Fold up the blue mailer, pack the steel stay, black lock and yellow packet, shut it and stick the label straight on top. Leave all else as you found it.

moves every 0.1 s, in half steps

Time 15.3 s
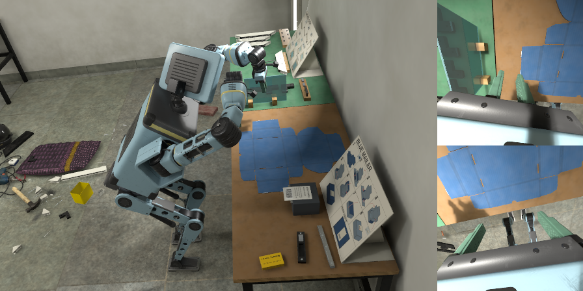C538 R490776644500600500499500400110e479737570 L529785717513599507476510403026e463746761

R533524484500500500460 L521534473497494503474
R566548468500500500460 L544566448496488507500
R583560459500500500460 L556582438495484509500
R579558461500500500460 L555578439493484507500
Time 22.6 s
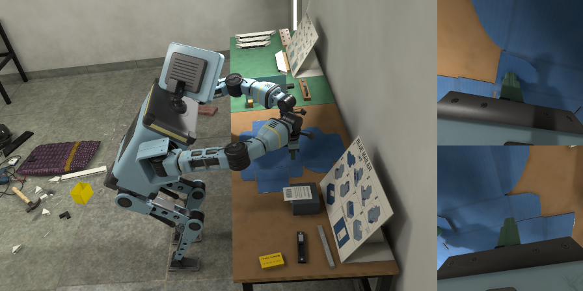C538 R549817611500600500498500400000e488766566 L552827662501600500497500400000e491767710

R503552535
R503546524
R502536510
L500510500
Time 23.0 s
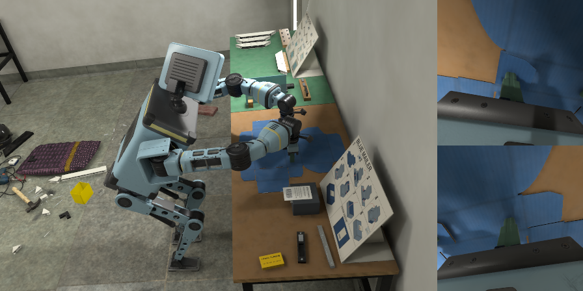C538 R549827618500600500498500400000e489771570 L552827662501600500497500400000e491767710

R501472499 L501474501
R500428497 L499430504
R493402496 L489398512e489442515
R480408498 L474404523e485440532
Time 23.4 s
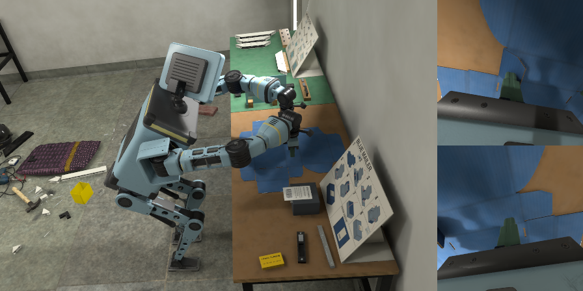C538 R549815617500600500498500400000e488765570 L551815663501600500497500400000e490761711

R455438502e488460465 L451438539
R428468508 L429474555
R411490509 L417494562
R404504508 L411504560
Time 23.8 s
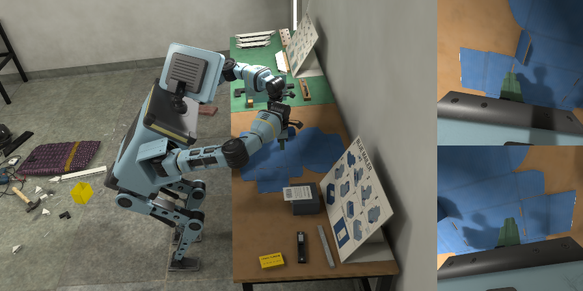C538 R538806618501600500498500400000e485759560 L540806671501600500497500400000e485753730

R403516506 L408516554
R404526505 L408526549e459498584
R407532505 L407530546
R407534505502500504500 L406532544
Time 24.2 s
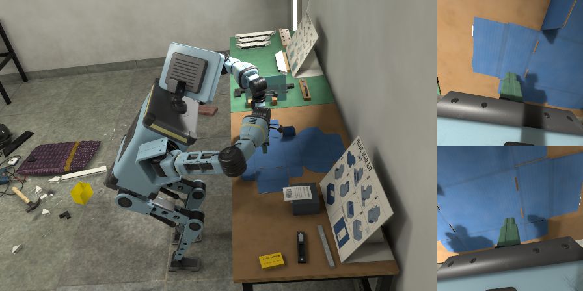C538 R515810619502600500498500400000e482760549 L518811683501600500497500400000e476753749

R405534503e489506471 L406534544
R411530503 L410530543
R439518502 L442520528
R477508501 L478508510
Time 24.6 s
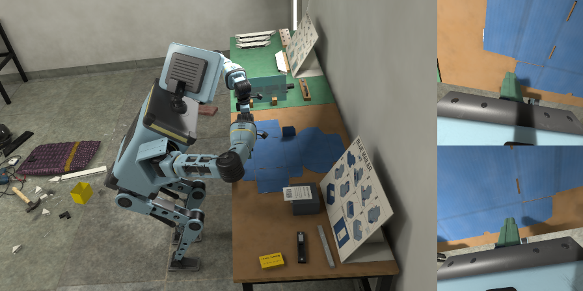C538 R497816619501600500498500400000e480761544 L500817692501600500497500400000e467756761

hold
hold
hold
hold
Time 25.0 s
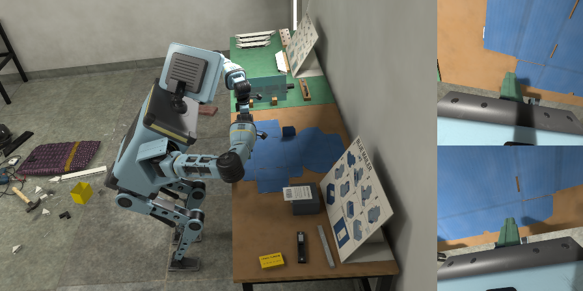C538 R497816619500600500498500400000e480761544 L500817692501600500497500400000e467756761

R499534499 L501530501
R498566496 L503558500e510520495
R498570496 L501562499e511522494
R500550497 L501544496e508518497
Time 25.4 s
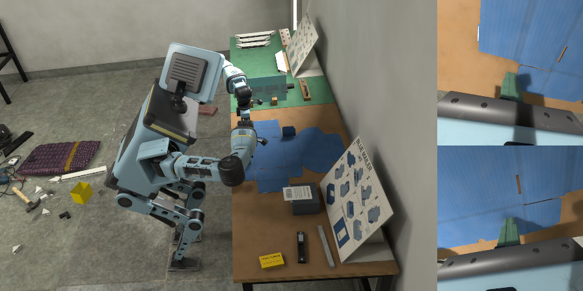C538 R497827618499600500498500400000e480766543 L500826692500600500497500400000e468760761

R499526499 L498524490e508508494
L501506484
L504490487
L502478491
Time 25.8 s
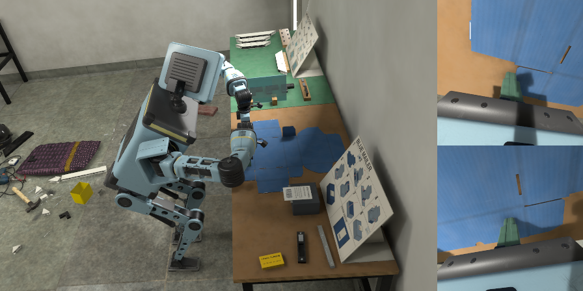C538 R497828618500600500498500400000e480767543 L500828690500600501497501400000e470760759

L502468489
L502464486
L502464480
L500464476
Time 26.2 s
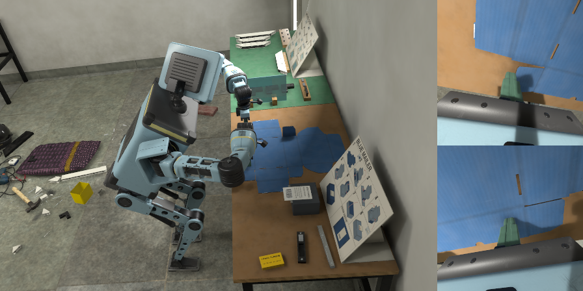C538 R497828618500600500498500400000e480767543 L500821688500600501498501400000e470757758

L500466470
L500472467
L501478466
L501484466e513484474
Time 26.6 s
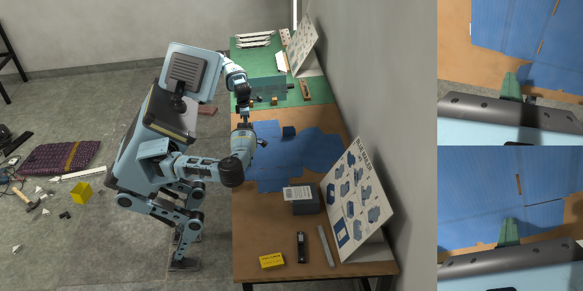C538 R497828618500600501498501400000e480767543 L500814683500600501498501400000e472754754

L501498460e516486471
L501512455
L500522452
L500524452
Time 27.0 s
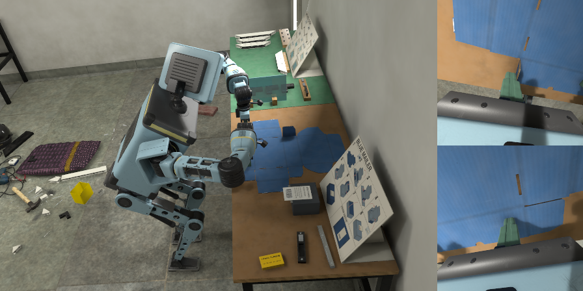C538 R497828618500600501498501400000e480767543 L500815674500600500497500400000e477752747

L500536452
L499548453
L500550465
R500514494 L500546476e516516474
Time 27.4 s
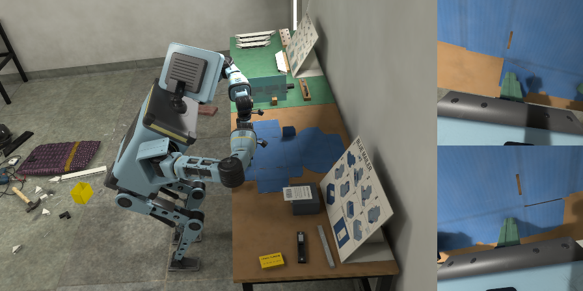C538 R497828618500600501498501400000e480767543 L499824664501600500497500400000e482756739

R497488470 L502534489
R497462441 L501522496
R499462415 L501518499
R499486397
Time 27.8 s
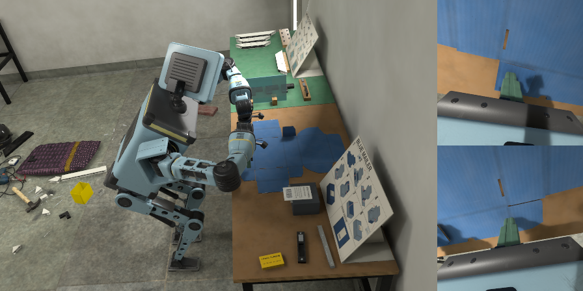C538 R496822607500600500498500400000e474765533 L499827663501600500497500400000e483757737

R499506397e436506418
R498514409e441508434
R500528446e467512465
R502540480
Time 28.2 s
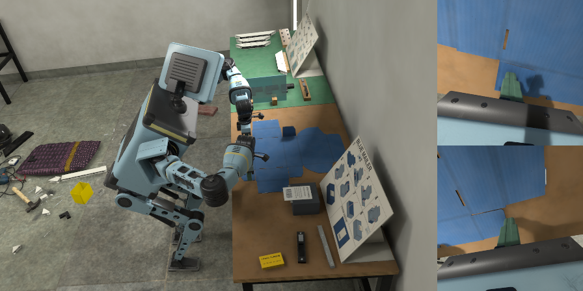C538 R496825589500600501498501400000e463767519 L499827663501600500497500400000e483757737

R503530503
R502512510
R504504514
R502500515
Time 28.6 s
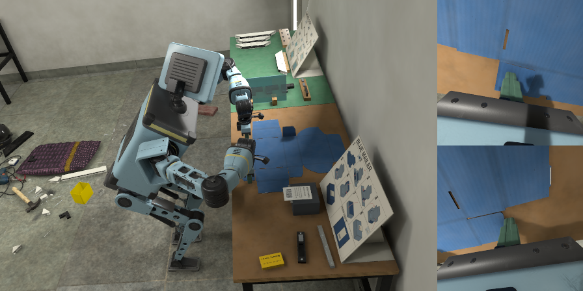C538 R496828590500600500498500400000e464769520 L499827663501600500497500400000e483757737

R502490515
R502478515
R502468518
R502466521
